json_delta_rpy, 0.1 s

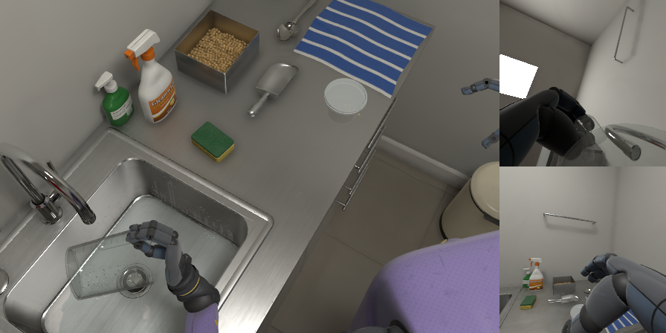R 423 -86 1240, 23 71 -66, 91 8 41, 83, tips 17 -11 104, 26 92 107, 7 92 107. L 386 575 1123, 41 83 38, -19 49 -85, 1, tips 17 -29 105, 26 -45 107, 7 -45 107. Camera 1 451 1998, 48 -12 -87, -23 -97 0

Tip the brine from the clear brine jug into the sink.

{"left": {"position": {"x": 0.4, "y": -0.6, "z": 0.0}, "grip": 0.00}}
